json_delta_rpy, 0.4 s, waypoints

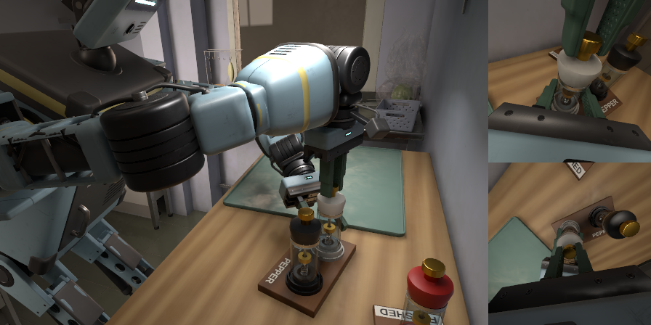R 609 -77 982, 0 0 -100, -57 -82 0, 23. L 609 -79 895, 45 -79 -41, -87 -50 0, 46. Base. Camera 579 -619 1272, -22 89 -41, 98 21 -5

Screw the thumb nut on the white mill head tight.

{"right": {"position": {"x": 0.1, "y": 0.0, "z": -1.9}, "rotation": {"roll": 0.0, "pitch": -0.1, "yaw": -55.4}, "grip": 0.13}, "left": {"position": {"x": 0.1, "y": -0.1, "z": 0.0}, "rotation": {"roll": 0.0, "pitch": 0.1, "yaw": 0.0}, "grip": 0.35}, "base": {"forward": 0.0, "left": 0.1, "turn_left": 0.0}}
